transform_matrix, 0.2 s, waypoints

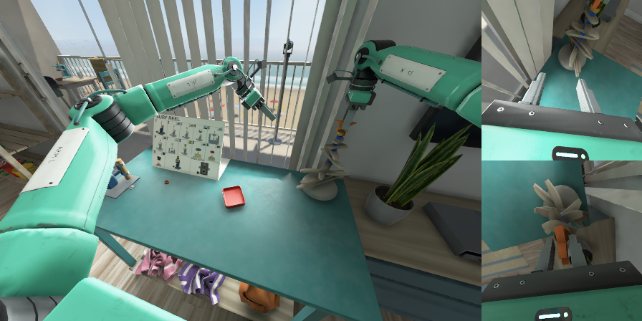R 793 -175 345, 0 0 -100, 99 -10 0, 24. L 766 94 364, 27 -66 -70, -93 -38 0, 52. Base. Head 17 36. Camera 167 26 599, 75 24 -61, 29 -96 -1
right matrix: 0.104 0.995 0.004 0.793 0.995 -0.104 -0.003 -0.175 -0.003 0.004 -1.000 0.345; gripper: 0.024
left matrix: 0.267 -0.926 0.266 0.766 -0.648 -0.377 -0.662 0.094 0.713 0.005 -0.701 0.364; gripper: 0.052
base: 0.000 0.000 0.000
head: 0.298 0.635

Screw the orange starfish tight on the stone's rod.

right matrix: 0.109 0.994 0.000 0.794 0.994 -0.109 -0.005 -0.177 -0.005 0.000 -1.000 0.346; gripper: 0.073
left matrix: 0.264 -0.926 0.270 0.766 -0.651 -0.378 -0.658 0.095 0.711 -0.002 -0.703 0.364
base: 0.000 0.001 0.000
